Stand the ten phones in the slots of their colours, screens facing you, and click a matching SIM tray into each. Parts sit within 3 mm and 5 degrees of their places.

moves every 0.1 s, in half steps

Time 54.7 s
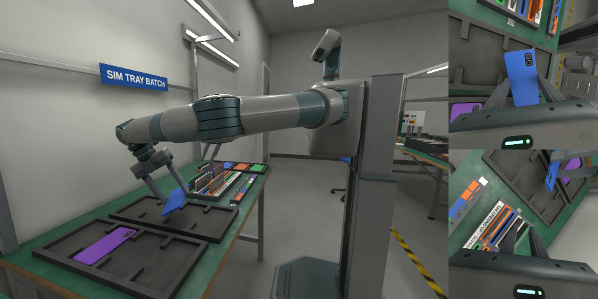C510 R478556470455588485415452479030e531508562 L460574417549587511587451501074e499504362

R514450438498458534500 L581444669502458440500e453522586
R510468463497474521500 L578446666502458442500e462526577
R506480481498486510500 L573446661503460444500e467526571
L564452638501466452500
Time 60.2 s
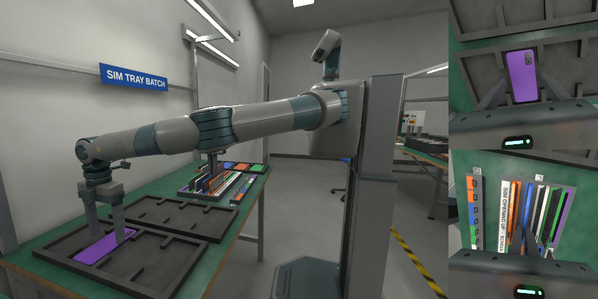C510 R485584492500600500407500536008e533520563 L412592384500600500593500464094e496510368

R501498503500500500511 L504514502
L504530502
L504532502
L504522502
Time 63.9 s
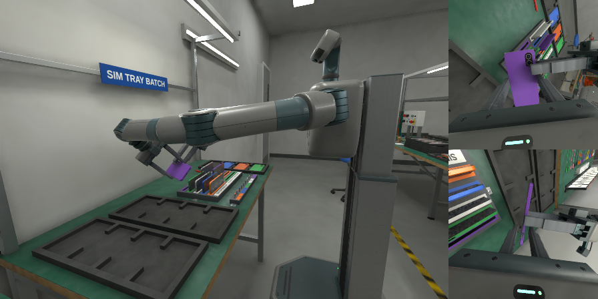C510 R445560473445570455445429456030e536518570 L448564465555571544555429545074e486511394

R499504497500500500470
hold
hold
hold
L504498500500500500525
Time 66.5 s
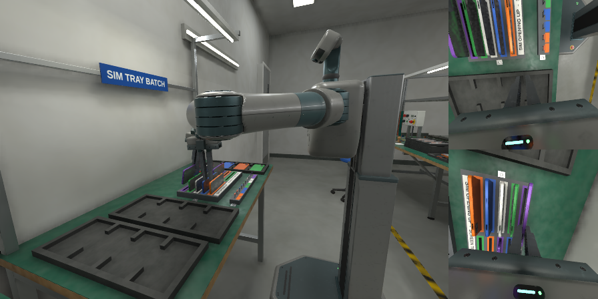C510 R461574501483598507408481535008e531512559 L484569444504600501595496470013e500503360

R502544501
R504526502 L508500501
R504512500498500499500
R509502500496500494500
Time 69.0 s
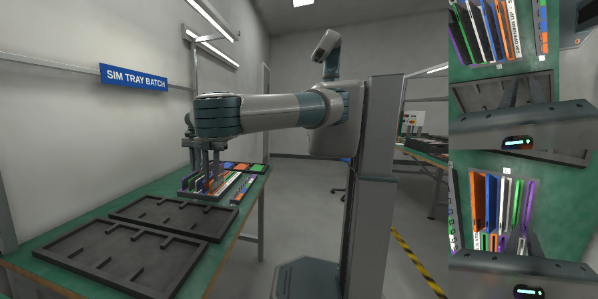C510 R462577504500600500407500536019e531514558 L487570445499600500593501464030e498503362

R618466600500500500540 L535476614509508519500
R627486604500500500528 L541472634512510523500
R630504606 L544470644514512524500e446492623
R631516604 L546468647515512524500e449486635
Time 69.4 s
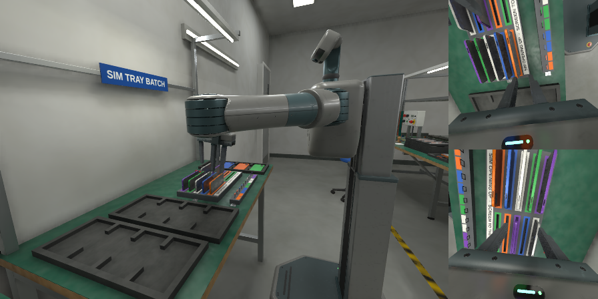C510 R482572521498600500407498536083e541515582 L492566466488599506590514459030e491503377

R631522604501500498500 L547468650515512526500
R630522606 L547468650515512526500
R630524606 L547468650513512525500
R629524605501500498500 L547468652514512524500
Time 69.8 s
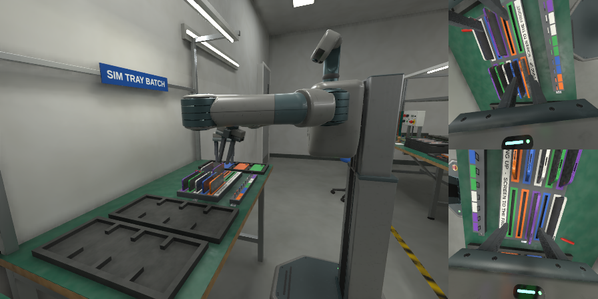C510 R502576537498600501407498536083e556519602 L499561489475596515584529455030e484500401

R629524603500500500500 L547466652515512524500
R629524603 L547466650515512526500
R629524603 L548466648515512526500
R629522603 L549468646513512525500
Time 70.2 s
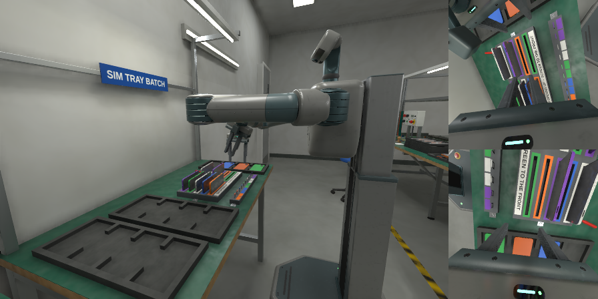C510 R522580553497600501407497536083e577521619 L507556513463590524576544453030e483498428

R628522602 L545468640514512524500
R625522599502500501500 L539472615513510521500
R620524595 L529478587511508516500
R601526578 L519486552
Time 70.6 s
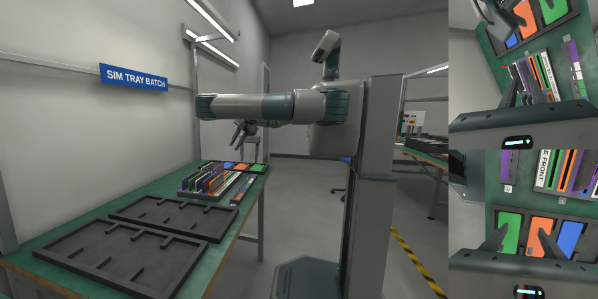C510 R542584570496600501407496536083e602521631 L513552534455583532568555452030e487496450

R577532558
R547538536
R525542518
R510532507
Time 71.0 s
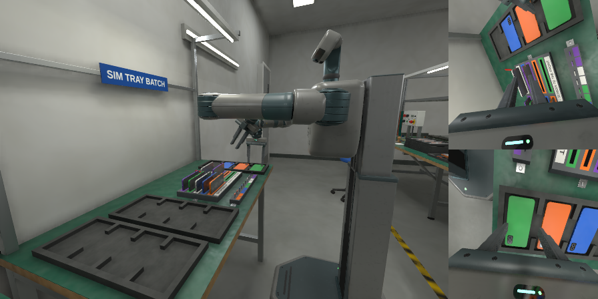C510 R552590578496600501407496536083e616521634 L514551537454582533566557452030e488495452

hold
hold
hold
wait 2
R500498496
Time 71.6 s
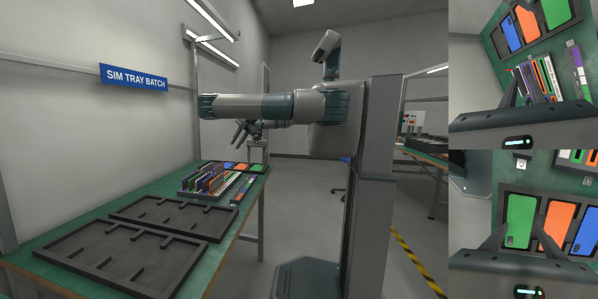C510 R552592578497600501407496536083e617522634 L514551537454582533566557452030e488495452

R498498495 L500498496
L499498493
R498498495
hold
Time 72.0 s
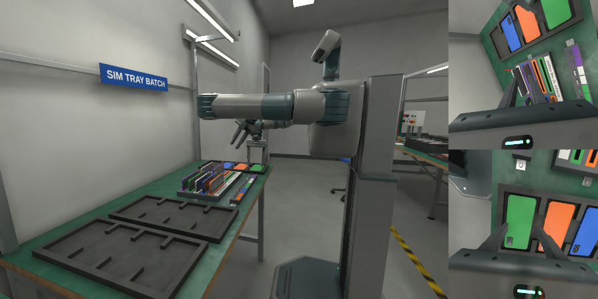C510 R552592578497600501407496536083e616522634 L514551536454582533566557452030e488495452

hold
hold
R502506496
R501516494
R501520494
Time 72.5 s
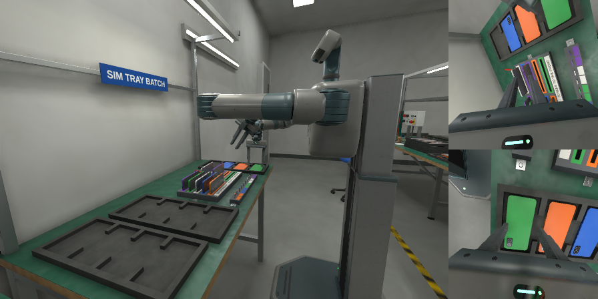C510 R551593577497600501407496536083e616523634 L514551536454582533566557452030e488495452

R500518496
R494510499
R488504503
R482504505
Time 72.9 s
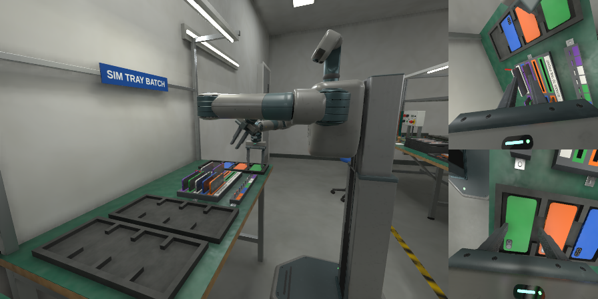C510 R550595577497600501407497536083e615524633 L514551536454582533566557452030e488495452

R480502506 L501500498
R487498505
R496492500
R508488497500500500500
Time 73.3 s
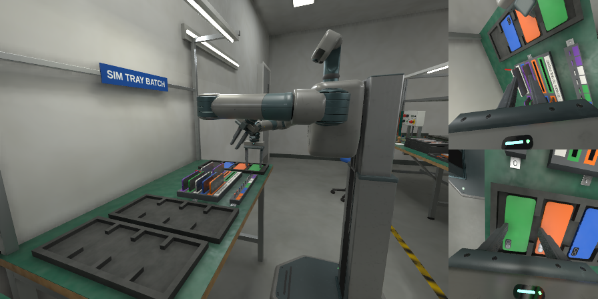C510 R548595578497600501407497536083e614524633 L514552536454582533567557452030e488496452

R522486490498500495500
R525490489
R519496491
hold
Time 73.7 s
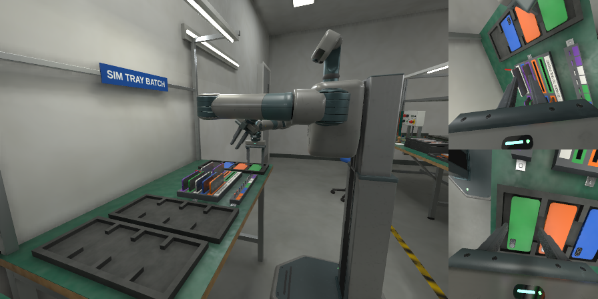C510 R551594577499600500407499536083e615523633 L514551536454582533566557452030e488496452

hold
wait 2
R503508497
R503518497
R503520497
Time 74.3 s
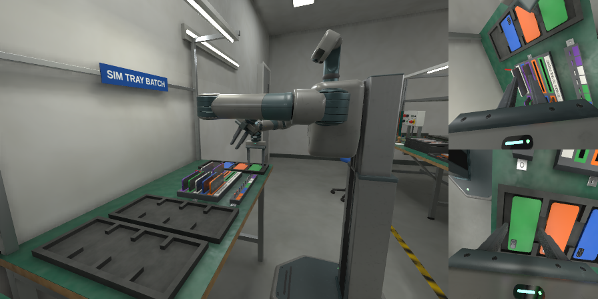C510 R552595577500600500407500536083e615524633 L514551536454582533566557452030e488496452

R501516498
hold
R501502498500500500460
R502500496500500500460
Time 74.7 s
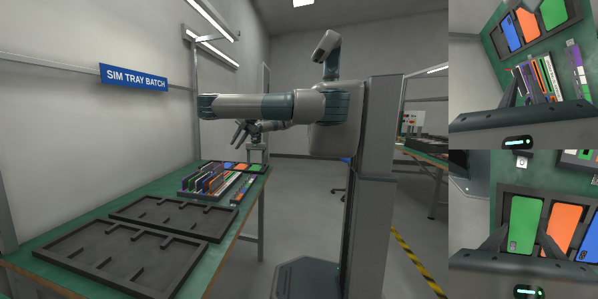C510 R552597577500600500407500536083e615525633 L514551536454582533566557452030e488496452

R502498496500500500460
R501498498500500500490
R501494498500500500490 L502500501501500503500
R503476497500500500490 L511504516507500510500
R500452496501502498500 L521510531512500516500
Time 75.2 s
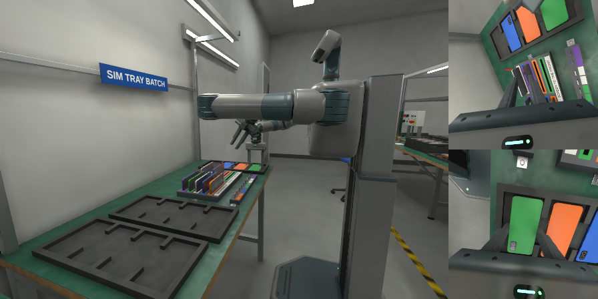C510 R552597577500600500407500536074e615525633 L514552537453581534566558452030e488496453

R485426485494504489500e457466498 L532514542516500523500e520514564
R462408472488508477500e416466487 L531514544516500523500
R432408457478514460500 L523510532512502516500
R408414442472518448500
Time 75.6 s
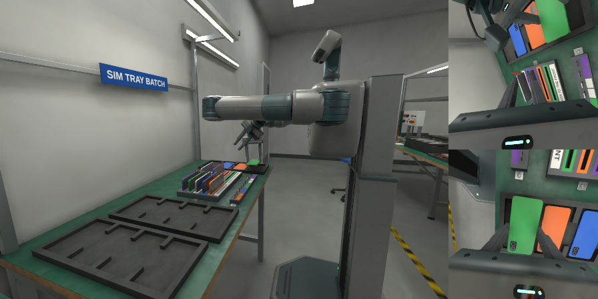C510 R548585574510599494409512539074e605520632 L518554544444572540558569457030e492498463

R395422432469520441500e328478435
R390422427468522440500e326456423
R389424429468522440500e331438412 L503498497
R394424433469522442500e343432405
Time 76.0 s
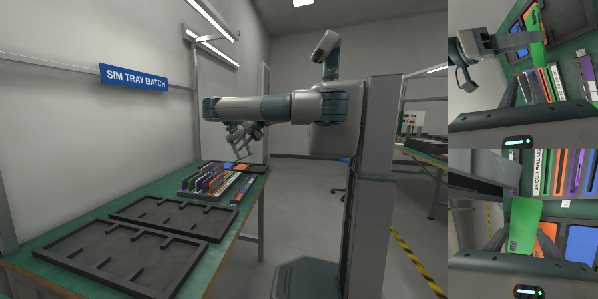C510 R530573564541587474424548543074e578515621 L519555545443571542557570458030e492498464

R408436446475518454500e368442409
R429450458480514465500e401454423
R455468474489510480500e441472450
Re467488470
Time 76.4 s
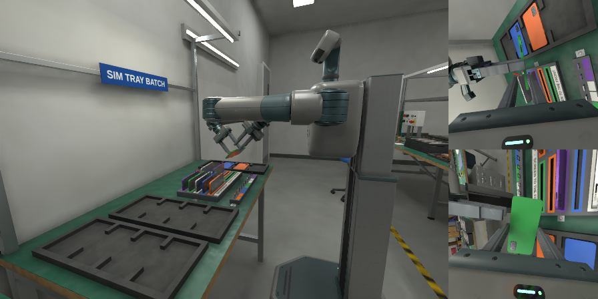C510 R518565556557572460441570541074e561506609 L519555545443571542557570458030e492498464

hold
hold
hold
hold
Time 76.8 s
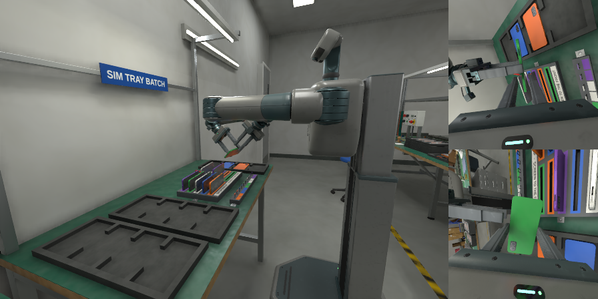C510 R517564556557571458443571542074e559506608 L519554545443571542557570458030e492498464

hold
L486516507502500501500
L475532517
L470538519
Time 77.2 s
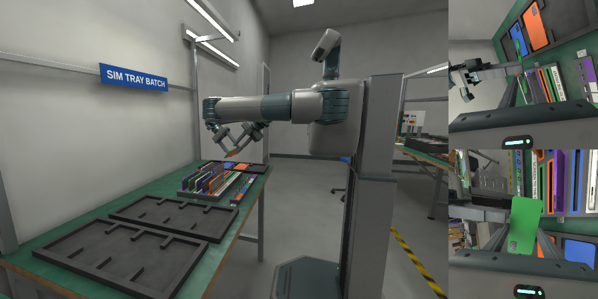C510 R517564556557571459443571542074e559506608 L517557546443571542557571458030e492499463

R501496498 L476528515
L488514508
L495504502500500500470
L501500498
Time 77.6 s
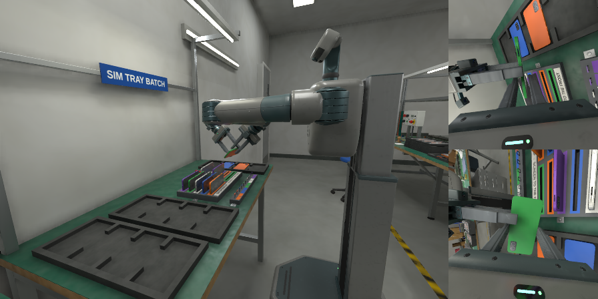C510 R516564556557571459443571542074e559506608 L514560548443571542557571458013e492502463

hold
hold
R502498496500500500525
hold
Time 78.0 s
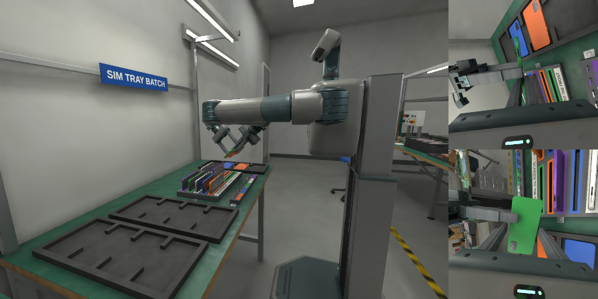C510 R516564556557571458443571542098e559506608 L514561548443571542557571458008e492502463

hold
hold
R500496500 L501498494500498500500
R491482511e489480491 L494506473496494489500
R485468528501498503500 L489516445488486477500
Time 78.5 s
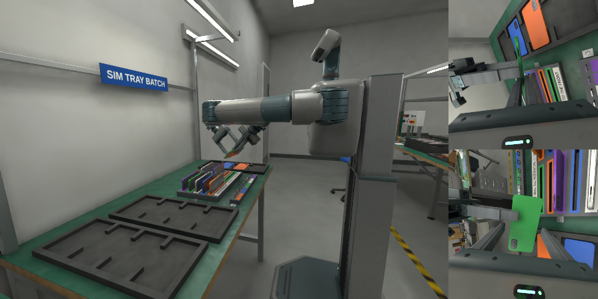C510 R516564556557571458443571542099e559505608 L514561547443572540558570458008e492502462

R502462564505496509500e516452518 L479530408479478458500
R530470596510494517500 L474538381471472446500
R554498620517490531500 L471546367467468437500
R566528623524484544495 L474550371467468437500
